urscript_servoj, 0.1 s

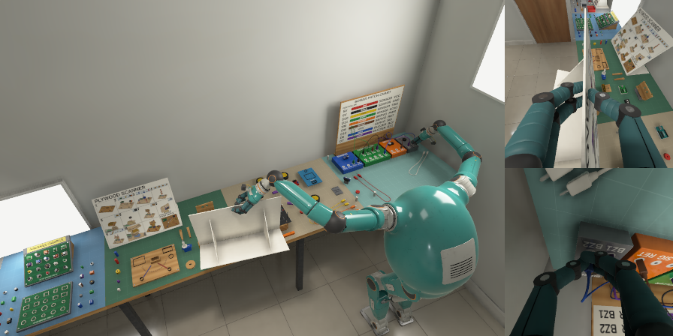R joints 66 75 -23 64 80 -69 -108, 663 -521 884, 51 9 -85, -27 96 -6, 0, tips 0 -8 144, 12 -4 141, -12 11 147. L joints 81 134 -54 72 -103 73 -40, 287 850 1216, 15 77 -62, 98 -18 2, 0, tips 0 5 145, 12 -11 145, -12 -7 145. Torso joints 398. Base. Camera -691 1020 2305, 73 -20 -66, -33 -94 -8
servoj([1.1434, 1.3071, -0.3961, 1.1208, 1.3949, -1.2045, -1.8851]) # right
rq_move(255) # right
set_thumb([0.000, -0.008, 0.144]) # right
set_index([0.012, -0.004, 0.141]) # right
set_middle([-0.012, 0.011, 0.147]) # right
servoj([1.4104, 2.3467, -0.9353, 1.2570, -1.7992, 1.2790, -0.6900]) # left
rq_move(255) # left
set_thumb([0.000, 0.005, 0.145]) # left
set_index([0.012, -0.011, 0.145]) # left
set_middle([-0.012, -0.007, 0.145]) # left
set_torso([0.398])
set_base([0.000, 0.000, 0.0000])

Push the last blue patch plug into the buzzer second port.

servoj([1.1313, 1.2923, -0.3993, 1.1060, 1.3906, -1.1878, -1.8966]) # right
set_thumb([0.000, 0.016, 0.130]) # right
set_index([0.012, -0.016, 0.133]) # right
set_middle([-0.012, -0.023, 0.125]) # right
servoj([1.4071, 2.3457, -0.9276, 1.2579, -1.8016, 1.2842, -0.6891]) # left
set_thumb([0.000, -0.021, 0.128]) # left
set_index([0.012, 0.012, 0.134]) # left
set_middle([-0.012, 0.021, 0.128]) # left
